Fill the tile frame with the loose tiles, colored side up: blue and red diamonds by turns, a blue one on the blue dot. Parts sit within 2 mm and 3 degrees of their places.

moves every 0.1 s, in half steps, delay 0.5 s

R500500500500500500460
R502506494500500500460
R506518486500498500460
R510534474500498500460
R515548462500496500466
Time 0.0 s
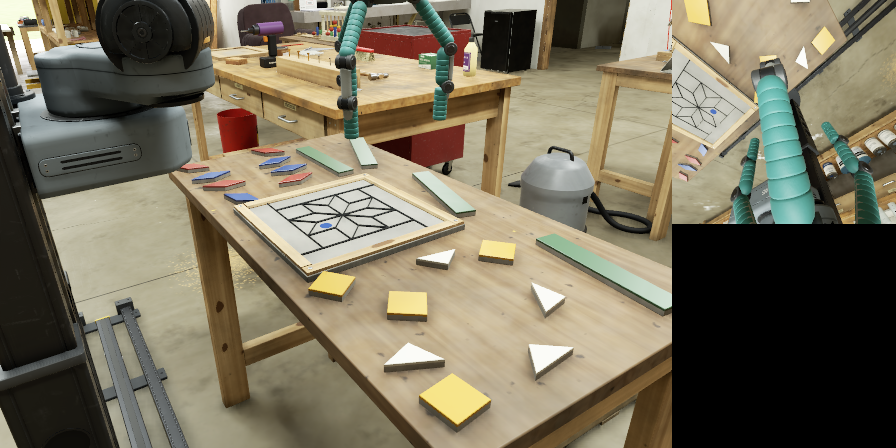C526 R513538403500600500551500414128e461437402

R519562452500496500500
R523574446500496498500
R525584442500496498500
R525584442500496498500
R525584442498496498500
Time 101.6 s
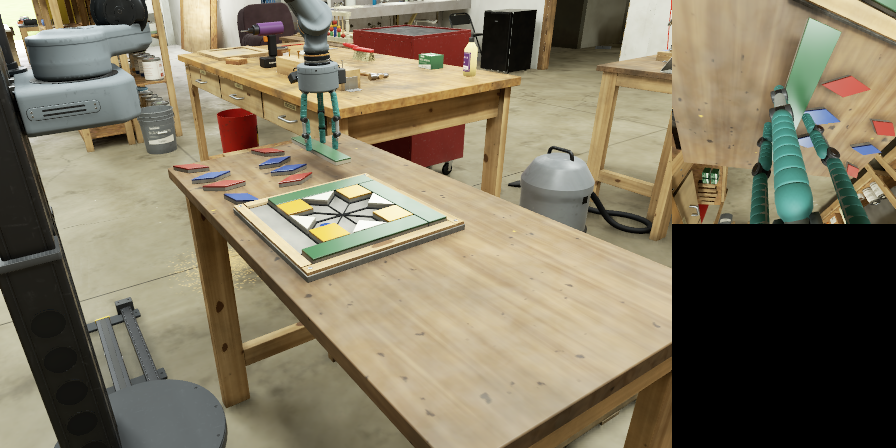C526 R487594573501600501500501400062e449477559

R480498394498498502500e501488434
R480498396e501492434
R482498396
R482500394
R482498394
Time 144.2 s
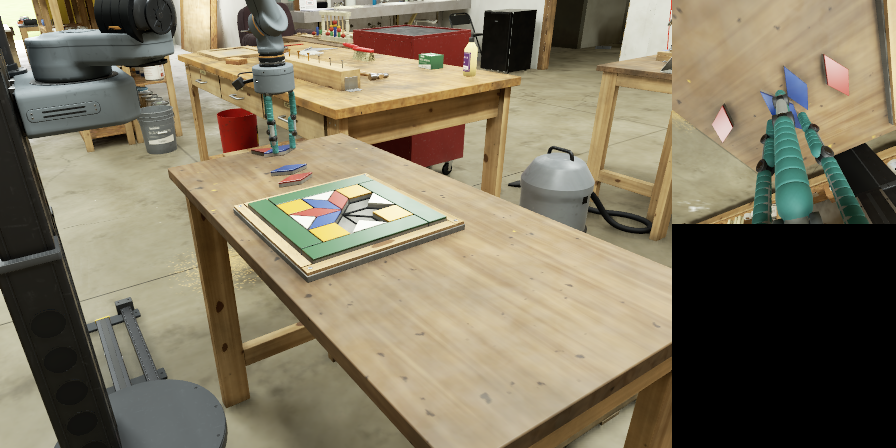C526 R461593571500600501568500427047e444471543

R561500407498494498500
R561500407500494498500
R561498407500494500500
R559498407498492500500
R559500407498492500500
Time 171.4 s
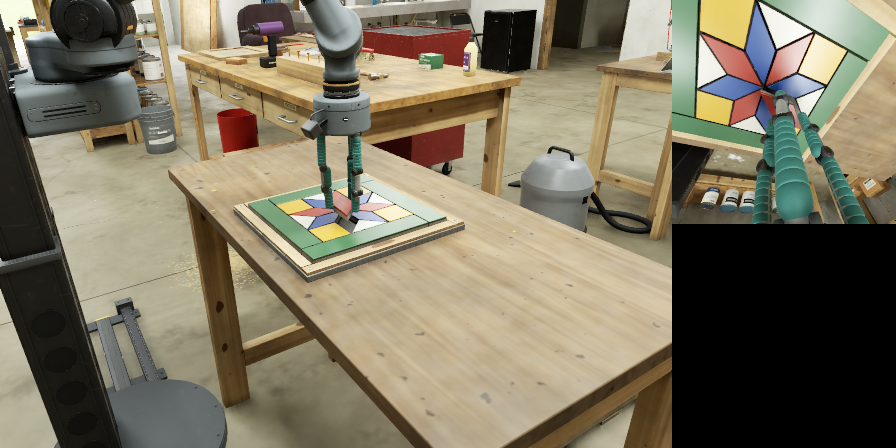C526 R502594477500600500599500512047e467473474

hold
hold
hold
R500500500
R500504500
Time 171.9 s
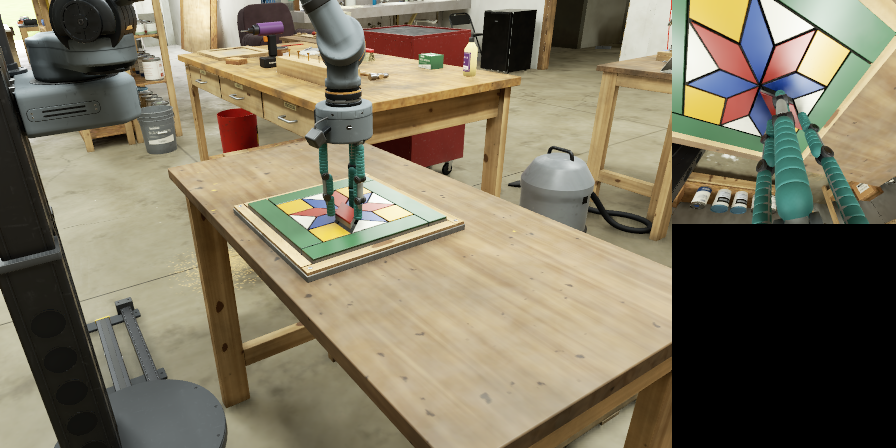C526 R502597476500600500599500515047e468475473

R502506500
R502506500
R500508500
R500508500
R500508500
R500508500
R500506500
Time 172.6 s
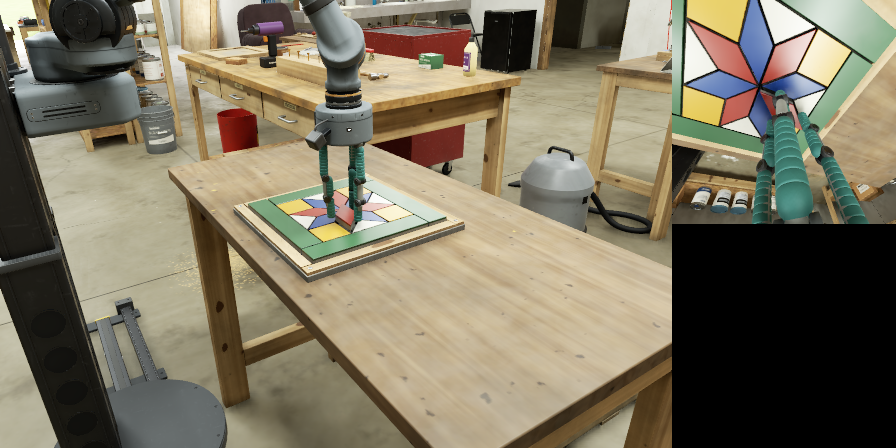C526 R502598476500600500599500515047e468476473

hold
R500500502498500500510
R500500500498500500507
hold
hold
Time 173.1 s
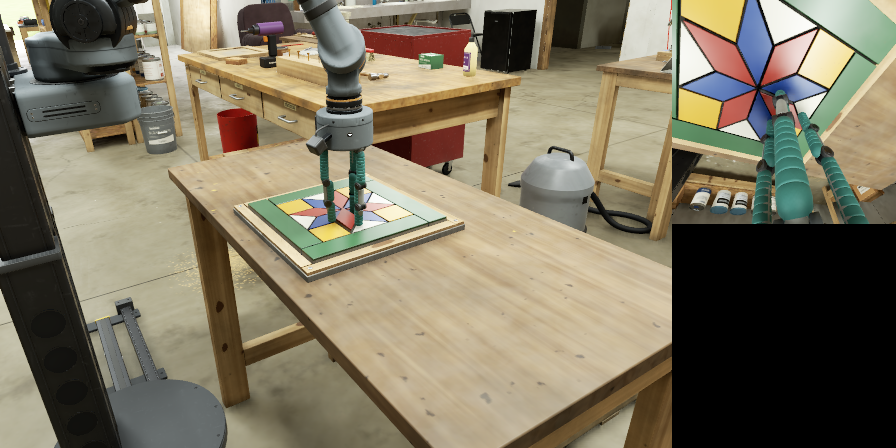C526 R502601476500600500599500515047e469478473

hold
hold
R498484502
R498466502502500500540
R494442502502500500540
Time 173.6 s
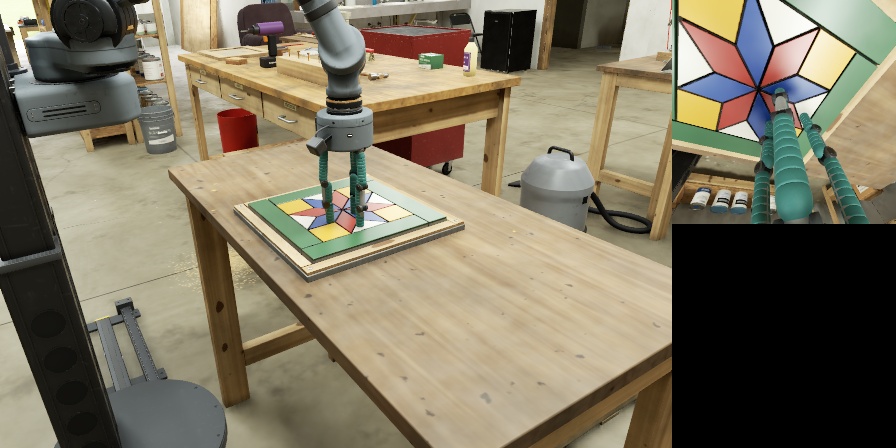C526 R502601476500600500599500515054e470478474

R488422502500500500540
R484404506500500500540
R480396508500500500540
R474392508500500502540
R472396508500500502540
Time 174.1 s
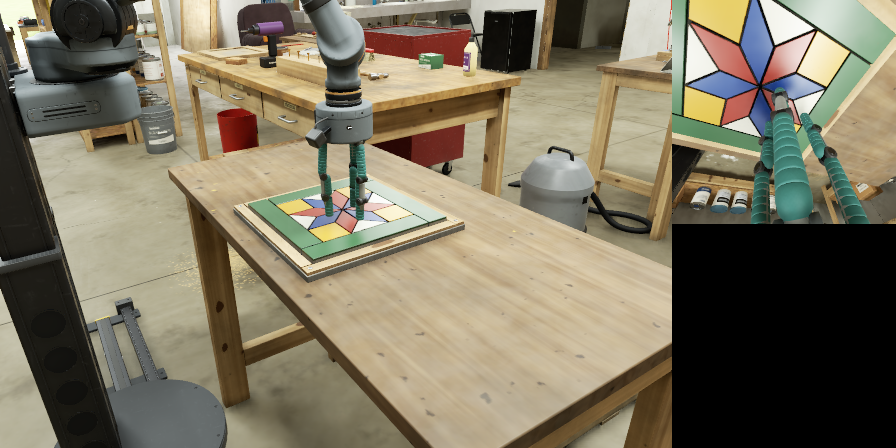C526 R502596476500600500599500515058e468475474

R474408510500500502532
R476424510
R482448508
R490468504
R496484502
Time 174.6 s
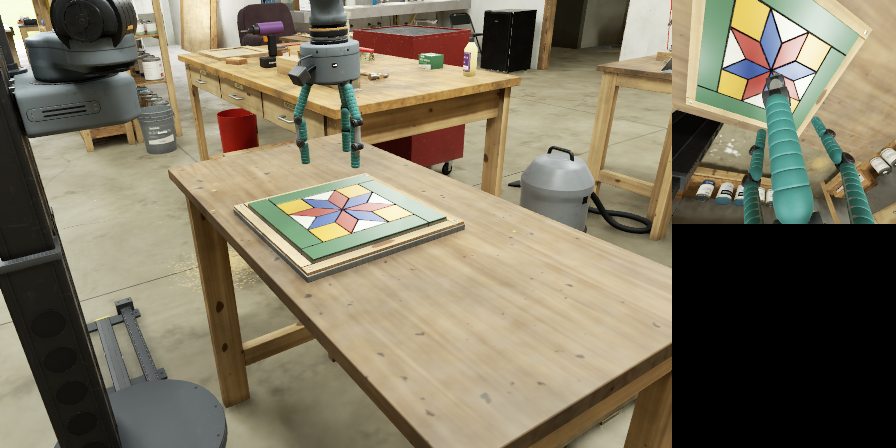C526 R497569478501600500599499515100e454457474

R500492502
R500496500
hold
hold
hold
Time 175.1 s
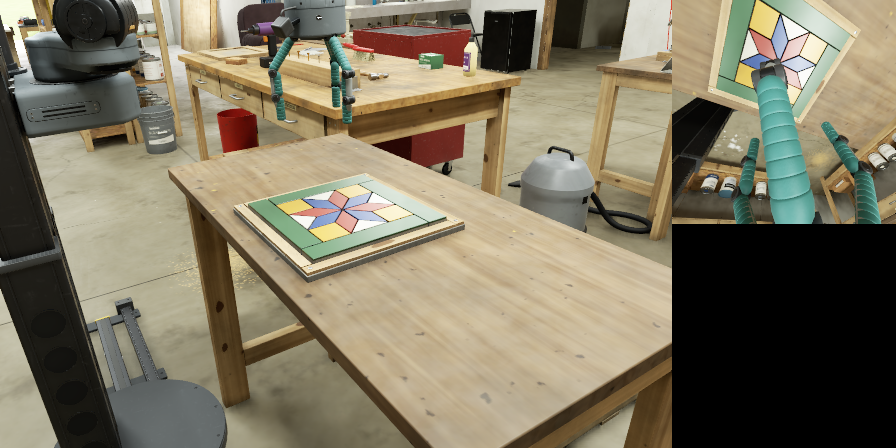C526 R492553479501600500599499515128e443447474

hold
hold
hold
hold
hold
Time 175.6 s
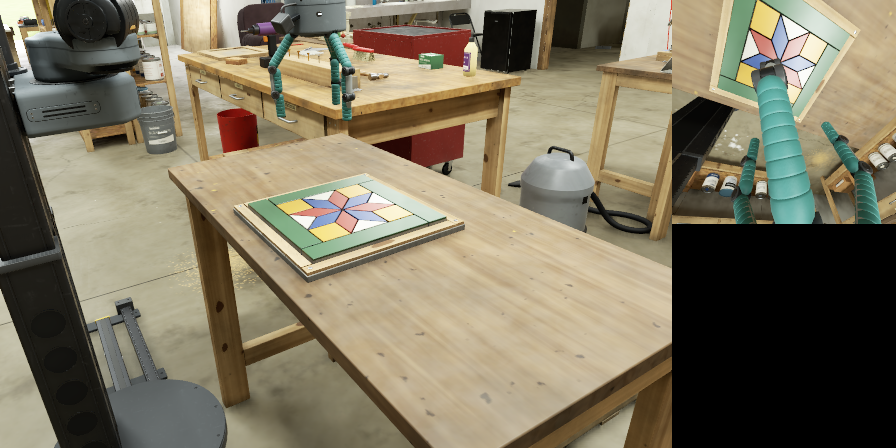C526 R492553479500600500599500515128e442447474

hold
hold
hold
hold
hold
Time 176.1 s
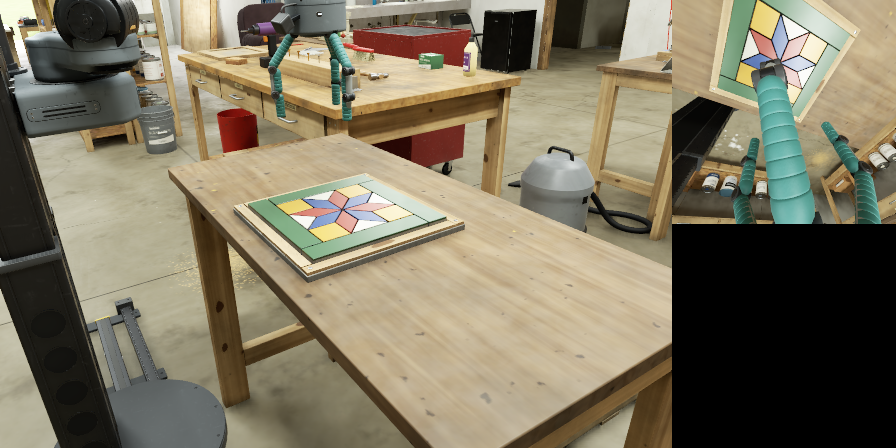C526 R492553479500600500599500515128e442447474

done
